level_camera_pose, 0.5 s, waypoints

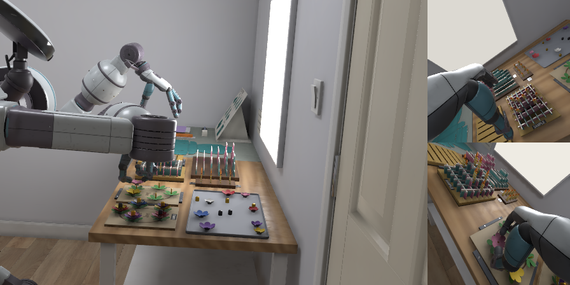R -231 504 1862, 0 100 0, 87 0 49, 19, tips 24 30 133, 25 85 135, 9 54 85. L -199 296 2175, 0 100 0, -100 0 2, 119, tips 21 14 152, 30 -130 154, 6 -130 154. Camera 538, 1 18 98, 100 -7 0
R442626715500600500587500549019t500500500i500500500m500500500 L450574794500600500400500502119t500500500i500500500m500500500

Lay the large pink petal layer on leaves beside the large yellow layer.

R442629715500600500587500549018t500501500i500498499
